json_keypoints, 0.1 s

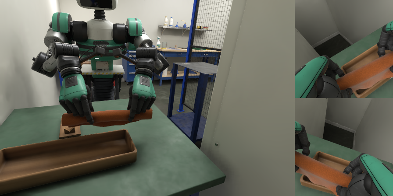R 666 -27 968, -1 29 -96, 100 -1 -1, 12, tips 15 30 124, 15 67 126, 7 45 62, -10 43 56, -22 42 51. L 669 93 966, 0 -29 -96, -100 2 0, 12, tips 16 -28 124, 15 -65 126, 7 -45 63, -10 -43 56, -22 -41 51. Base. Camera 1132 23 1215, -90 24 -37, 24 97 5
{"right": {"points": [667.1, -62.0, 1082.7, 650.3, -26.5, 968.2, 682.0, -26.9, 967.8], "thumb": [15.2, 29.6, 124.1], "index": [14.5, 67.3, 126.1], "middle": [6.6, 45.2, 62.2], "ring": [-10.4, 43.3, 56.0], "little": [-22.0, 41.9, 50.6]}, "left": {"points": [668.6, 127.6, 1081.3, 652.6, 93.5, 966.2, 684.5, 93.0, 966.4], "thumb": [16.4, -27.9, 124.1], "index": [14.9, -64.8, 126.2], "middle": [6.7, -44.8, 62.7], "ring": [-9.8, -43.4, 55.7], "little": [-21.8, -41.5, 51.1]}, "base": [0.0, 0.0, 0.000]}

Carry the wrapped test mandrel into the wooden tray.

{"right": {"points": [666.5, -62.0, 1084.0, 655.5, -26.5, 969.5, 675.9, -26.7, 969.3], "thumb": [20.2, 69.5, 105.1], "index": [23.5, 23.3, 104.1], "middle": [6.6, 44.9, 62.9], "ring": [-10.5, 43.4, 56.0], "little": [-21.5, 41.8, 50.9]}, "left": {"points": [668.0, 127.8, 1082.6, 658.1, 93.5, 967.6, 678.1, 93.1, 967.7], "thumb": [20.3, -67.6, 106.1], "index": [23.8, -21.6, 103.2], "middle": [6.7, -44.5, 63.4], "ring": [-9.9, -43.6, 55.4], "little": [-21.2, -40.6, 51.7]}, "base": [0.3, -0.1, 0.000]}
